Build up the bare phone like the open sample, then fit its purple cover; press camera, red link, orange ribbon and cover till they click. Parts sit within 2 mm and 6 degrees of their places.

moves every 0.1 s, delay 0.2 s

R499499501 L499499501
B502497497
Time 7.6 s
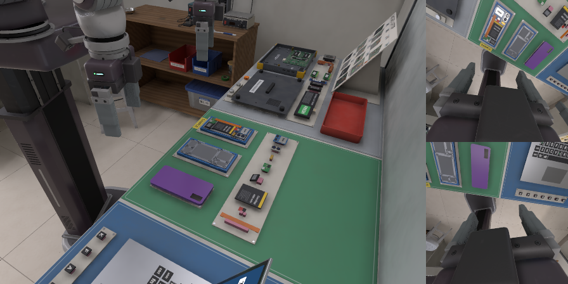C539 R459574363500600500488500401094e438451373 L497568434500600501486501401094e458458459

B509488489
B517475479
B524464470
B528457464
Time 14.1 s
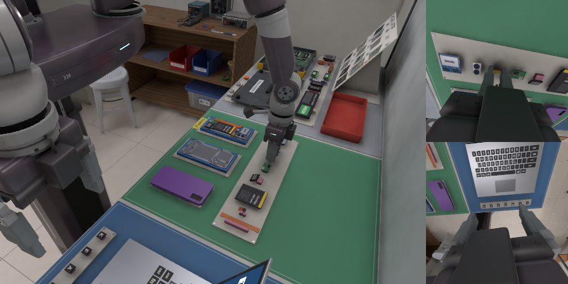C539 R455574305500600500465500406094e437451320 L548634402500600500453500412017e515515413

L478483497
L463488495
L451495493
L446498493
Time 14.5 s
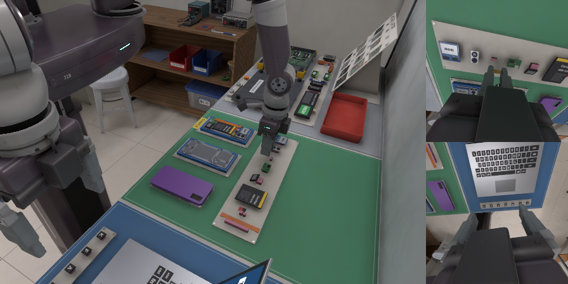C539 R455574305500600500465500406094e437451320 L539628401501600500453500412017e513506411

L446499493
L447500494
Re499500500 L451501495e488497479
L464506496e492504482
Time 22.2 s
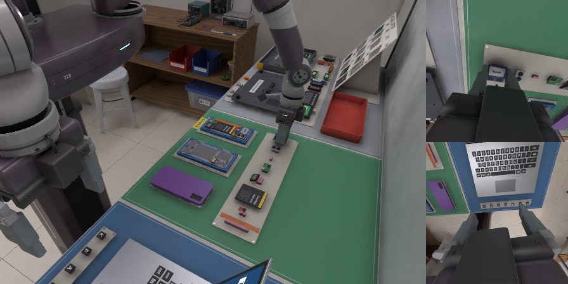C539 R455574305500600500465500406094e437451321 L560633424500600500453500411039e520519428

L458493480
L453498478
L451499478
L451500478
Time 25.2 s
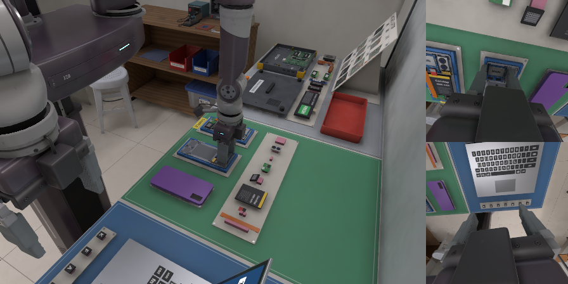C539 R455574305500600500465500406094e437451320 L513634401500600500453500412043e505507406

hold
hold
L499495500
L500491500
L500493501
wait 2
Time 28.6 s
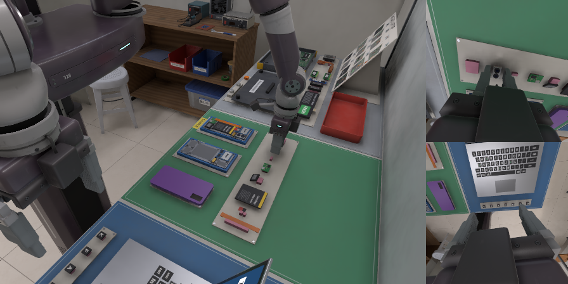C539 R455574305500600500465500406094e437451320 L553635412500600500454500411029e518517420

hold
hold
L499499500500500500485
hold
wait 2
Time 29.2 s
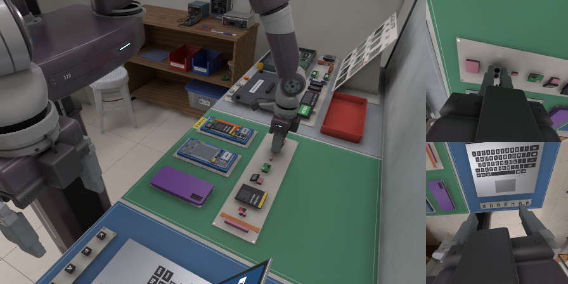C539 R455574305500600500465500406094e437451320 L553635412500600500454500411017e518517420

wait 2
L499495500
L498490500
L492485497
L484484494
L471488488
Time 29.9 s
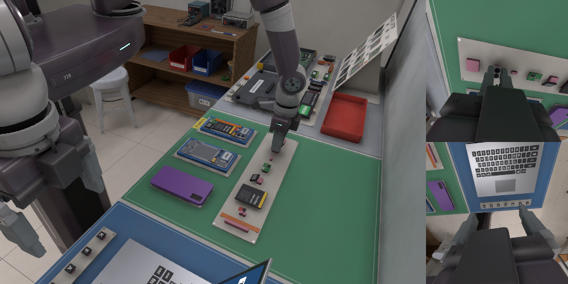C539 R455574305500600500465500406094e437451320 L553632412500600500454500411017e518513419

L460495484
L456498482
L456499482
L456499482
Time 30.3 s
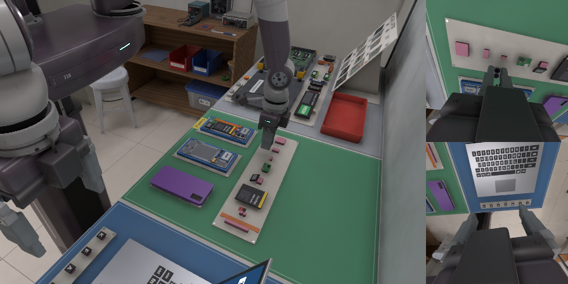C539 R455574305500600500465500406094e437451320 L539629406500600500454500411017e514504413

L456500482500501501500
L457501483
L460502484
Re501500500 L473506489e484506488
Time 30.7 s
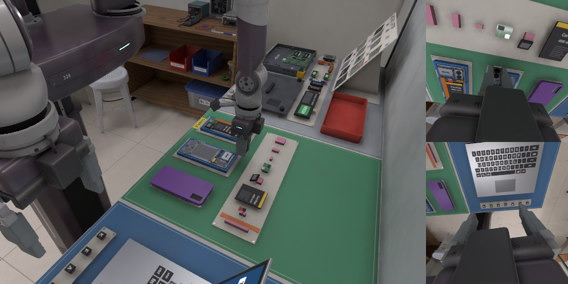C539 R455574305500600500465500406094e437451320 L520628398500600500453500412017e507501402

Re502500500 L485510494e486511496
L494507498e494508499
Le499503500
hold
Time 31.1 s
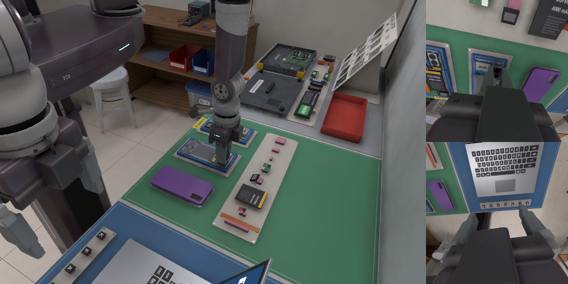C539 R455574305500600500465500406094e437451320 L510631394500600500453500412017e502504399

hold
Re501500500 L499499500e496501503
hold
hold
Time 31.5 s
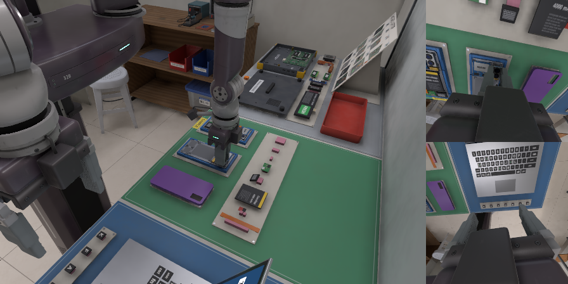C539 R455574305500600500465500406094e437451320 L510632393500600500453500412017e502504399

hold
hold
hold
hold
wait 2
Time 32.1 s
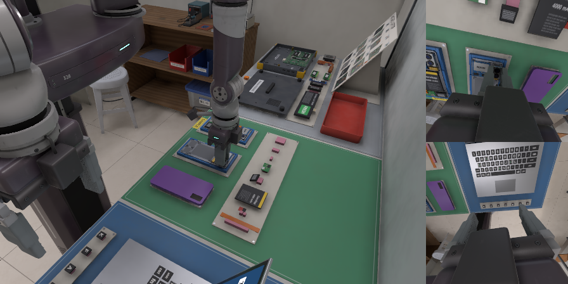C539 R455574305500600500465500406094e438451320 L510632393500600500453500412017e501504399

L499501501
L500503501499500500500
L500504501
L500504501
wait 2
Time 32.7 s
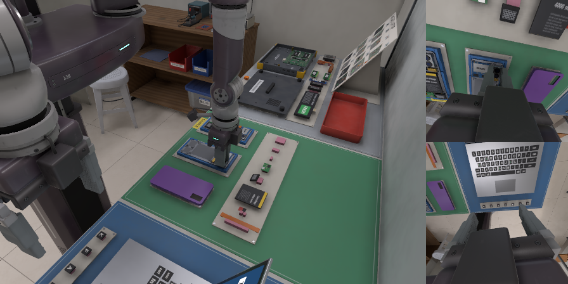C539 R455574305500600500465500406094e438451320 L510633393499600500453500412017e500506400

hold
L499500501500500500504
hold
hold
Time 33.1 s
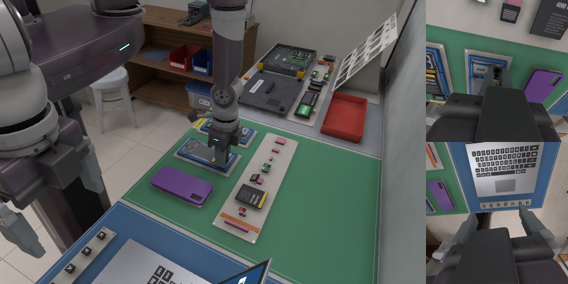C539 R455574305500600500465500406094e438451320 L510634394499600500453499412022e500507400

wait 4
L500495500
L499491500
L499493501
hold
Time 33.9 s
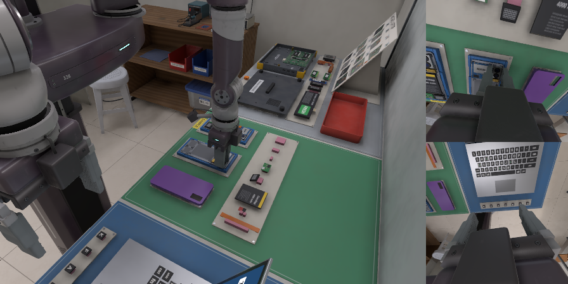C539 R455574305500600500465500406094e438451320 L510633393499600500453499412021e500506400

hold
hold
L499500501500500500479
hold
L499502501500500499500
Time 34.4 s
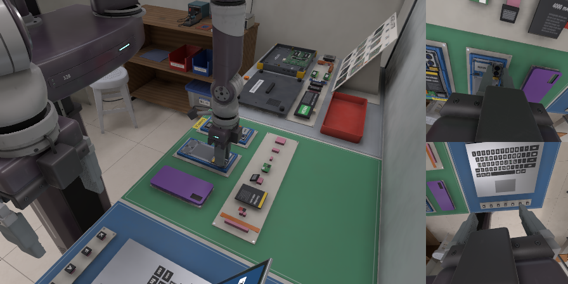C539 R455574305500600500465500406094e438451320 L510632394499600500453499412021e500505400

L500504501
L500506501
L499506500
L499508500
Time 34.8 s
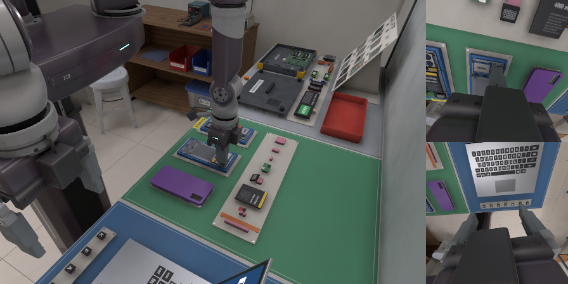C539 R455574305500600500465500406094e438451320 L510633394500600500453500412000e500506400

L499510501
L499510501
L500508501
L499501501
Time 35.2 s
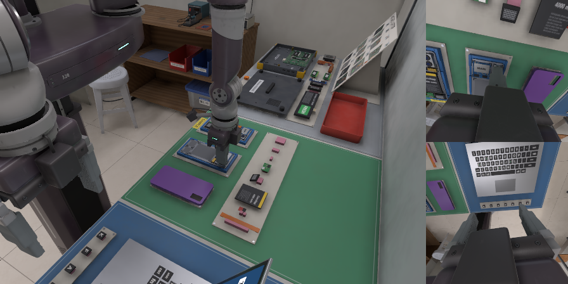C539 R455574305500600500465500406094e438451320 L510633394500600500453500412000e501506400

L499494501
L499493501
hold
hold
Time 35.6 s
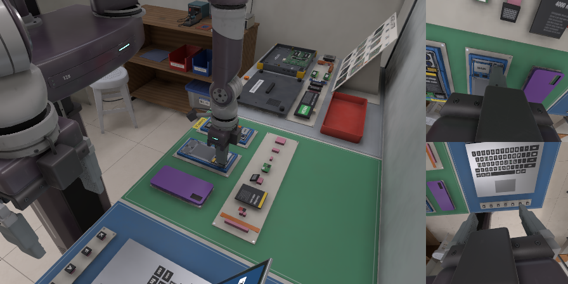C539 R455574305500600500465500406094e438451320 L510632394500600500453500412000e500504400

hold
L506494500500500500540
Re500500500 L513490500500500500540e508492502
L524492499500500500528e512496504
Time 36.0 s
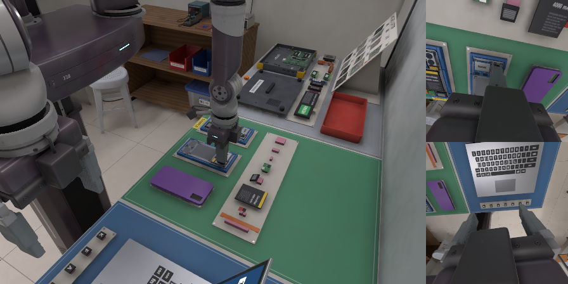C539 R455574305500600500465500406094e437451320 L510631394500600500453500412000e501503400

L535496498e515503506
Re501500500 L541499498e514508509
L542499498
L541499498500500500500
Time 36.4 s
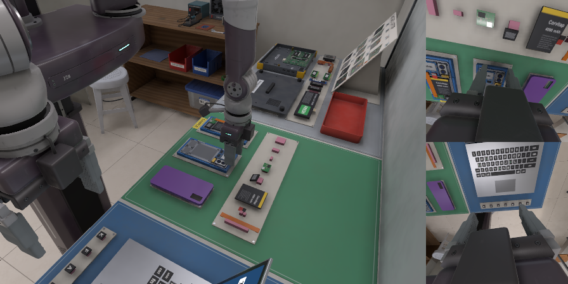C539 R455574305500600500465500406094e437451320 L520629393500600500453500412043e505503402

L537501498
L527505498
L515508499
L506505500
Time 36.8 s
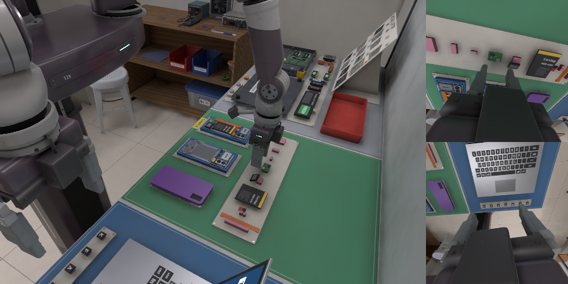C539 R455574305500600500465500406094e437451320 L538629392499600500453500412043e510508405

L501501501
hold
hold
hold
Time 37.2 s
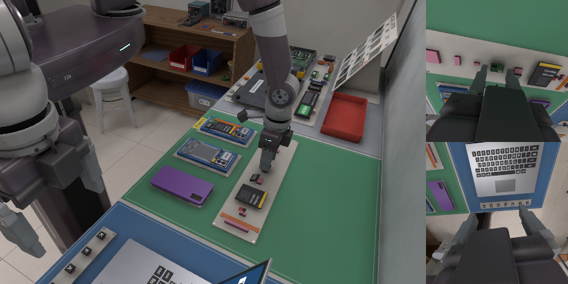C539 R455574305500600500465500406094e437451320 L542632391499600500453500412043e511512406

hold
hold
L500504500
L500508499
L499509500
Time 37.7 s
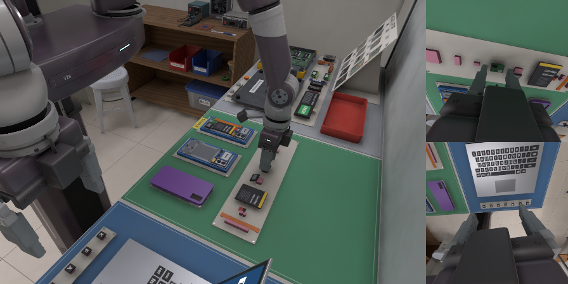C539 R455574305500600500465500406094e437451320 L542632391500600500453500412043e511512406

L499507500
L499504501
hold
hold
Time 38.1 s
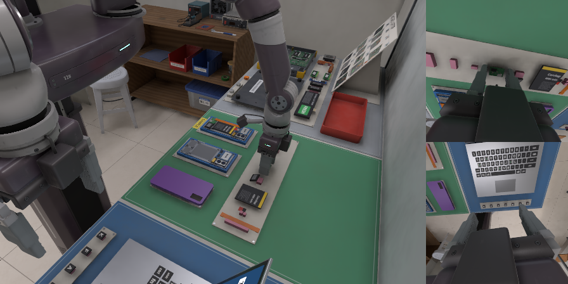C539 R455574305500600500465500406094e437451320 L542636391500600500453500412043e511516405

hold
L499499500500500500486
hold
hold
hold
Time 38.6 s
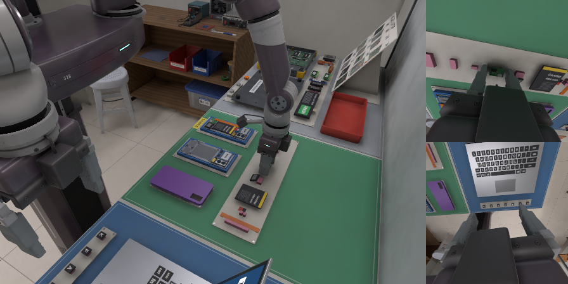C539 R455574305500600500465500406094e437451320 L542636391500600500453500411035e511516405

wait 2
L500495501
L498490501
L492484504
L484481507
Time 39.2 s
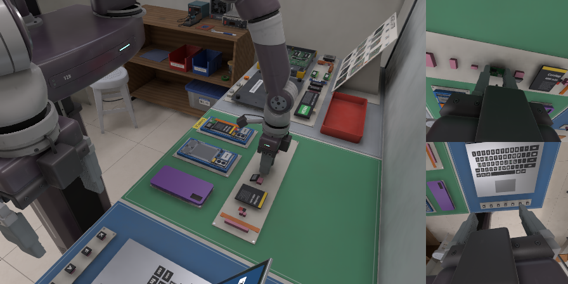C539 R455574305500600500465500406094e437451320 L542635391500600500453500412031e511516405

L471486513
L459494519
L455499522
L454500522
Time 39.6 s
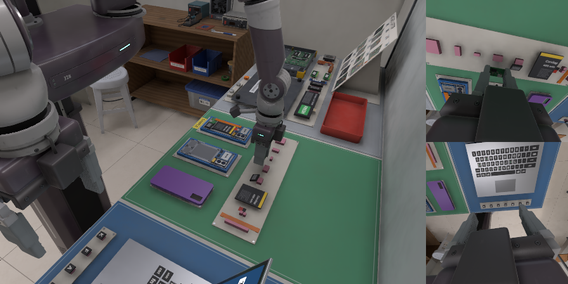C539 R455574305500600500465500406094e437451320 L535629394500600500453500412031e509506406

L454500522
Re500501500 L453500522e497494501
L453500521500500500500
L454500520
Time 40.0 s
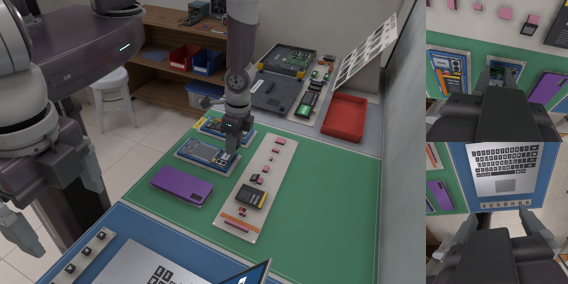C539 R455574305500600500465500406094e437451320 L516628403500600500453500412031e506501408

L456501521
L460503519
L472508514
L484512508
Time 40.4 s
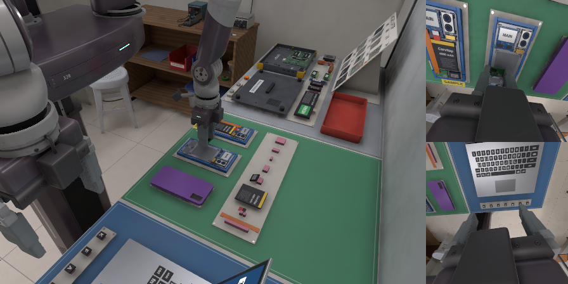C539 R455574305500600500465500406094e437451320 L496629412500600499453500411031e504501409

L493508503
L498502501
hold
hold
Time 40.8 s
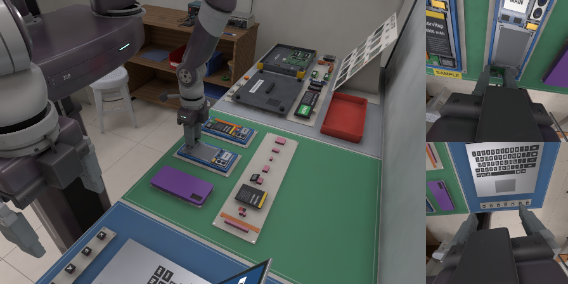C539 R455574305500600500465500406094e437451320 L488632416500600499453499412031e504507410

hold
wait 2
L499500500
L498502500
L498504500500501500500
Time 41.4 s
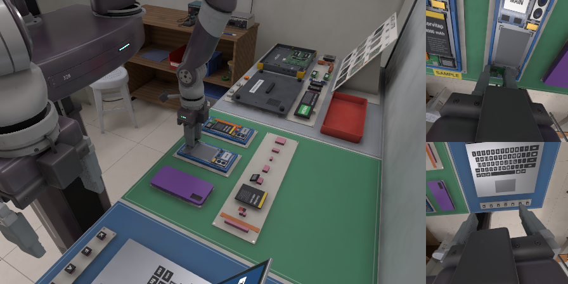C539 R455574305500600500465500406094e437451320 L488632416500600500453499411031e504507410

L498504500
L499503500
hold
hold
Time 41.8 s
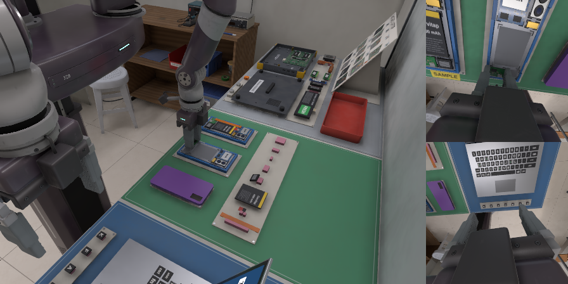C539 R455574305500600500465500406094e437451320 L487634416500600500453500412031e504509409

L499500500500500500504
hold
hold
hold
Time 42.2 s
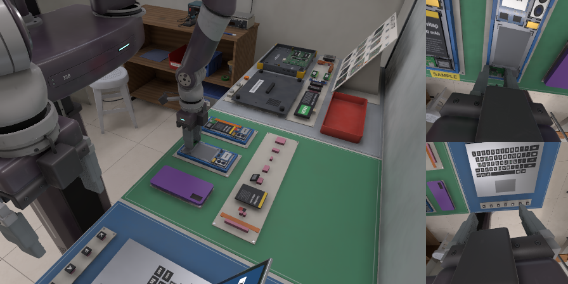C539 R455574305500600500465500406094e437451320 L487634416500600500453500412035e504509409

hold
hold
L500497501
L499492501
L499491501
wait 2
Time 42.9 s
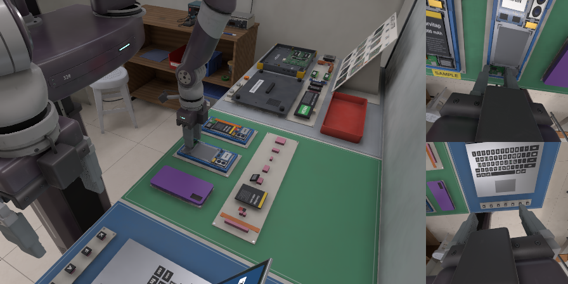C539 R455574305500600500465500406094e437451320 L487632416500600500453500412035e504507409

hold
L504493497500500499500
L510488493499500498500
L520490485498500495500
L531494477496500493500
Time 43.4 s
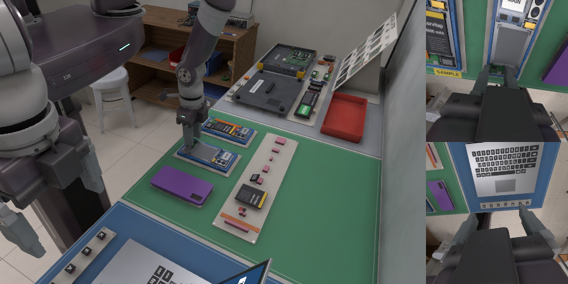C539 R455574305500600500465500406094e437451320 L488631415500600500453500412035e503505409

L538497472495500491500
L540498471494500489500
L539498471492499487500
L538497471491499485500
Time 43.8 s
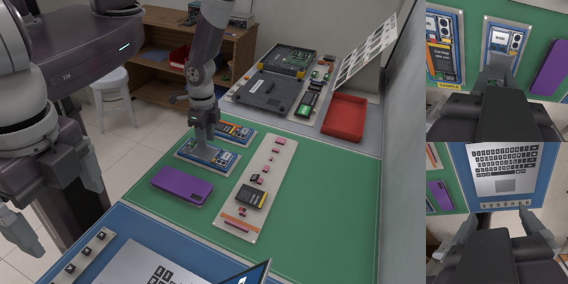C539 R455574305500600500465500406094e437451320 L500628406510599495453500412035e502501405

L536497473491500485500
L534497475492500486500
L534498475494500488500
L532500476497500492500
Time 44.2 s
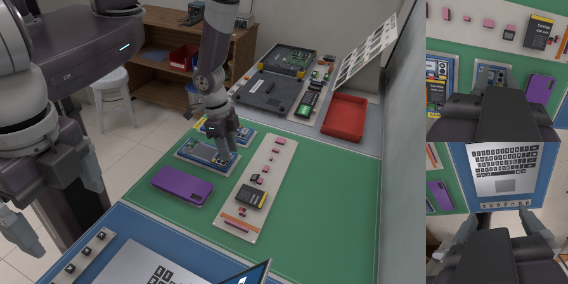C539 R455574305500600500465500406094e437451320 L519627392532593482453499412035e501504402

L522506484
L511510492501500499500
L503507498
L500502501500500500500
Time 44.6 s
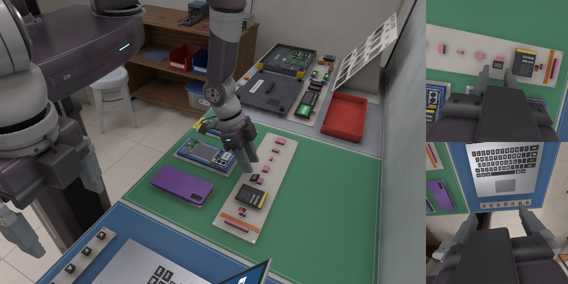C539 R455574305500600500465500406094e437451320 L530628383540589478453500412035e501507399

hold
L499499501
hold
hold
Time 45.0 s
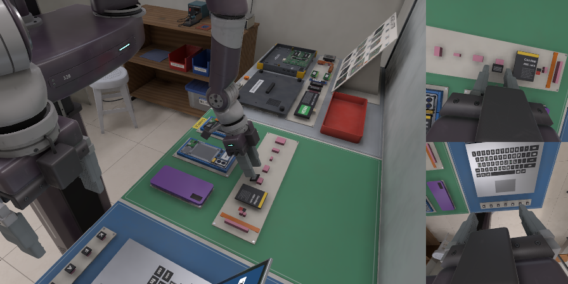C539 R455574305500600500465500406094e437451320 L531630382540589479453500412035e502509399

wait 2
L500505499
L502510498499500500500
L503511498
L503510498
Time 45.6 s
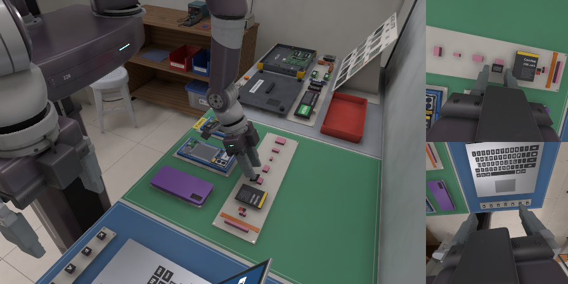C539 R455574305500600500465500406094e437451320 L532632382540589479453500412035e502512398

L501506499
hold
hold
hold
